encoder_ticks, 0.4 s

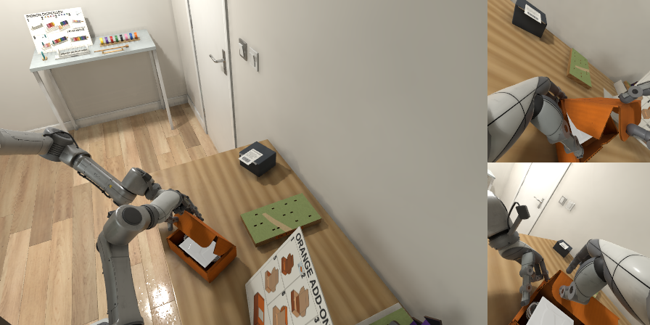R joints 37 29 -66 121 -2 -67 59, 554 48 172, 32 20 -93, 78 50 37, 16, tips 15 28 134, 16 73 135, 7 47 80, -11 43 71. L joints 24 49 -63 105 9 -15 133, 571 85 69, 2 -93 -36, -93 -15 34, 67, tips 9 6 134, 16 -109 135, 7 -47 80, -11 -43 71. Torso joints 851. Base. Camera 497 -608 908, 30 69 -66, 90 -43 -4
2473,2380,1295,3429,2024,1287,2716,16,15,28,134,16,73,135,7,47,80,-11,43,71,2316,2604,1330,3239,2145,1877,3556,67,9,6,134,16,-109,135,7,-47,80,-11,-43,71,851,0,0,2048

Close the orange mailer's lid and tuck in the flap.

2555,2365,1296,3394,2211,1204,2695,17,14,27,134,16,73,135,7,47,80,-11,43,71,2316,2604,1330,3238,2146,1878,3556,67,9,6,134,16,-109,136,7,-47,80,-11,-43,70,851,0,0,2048
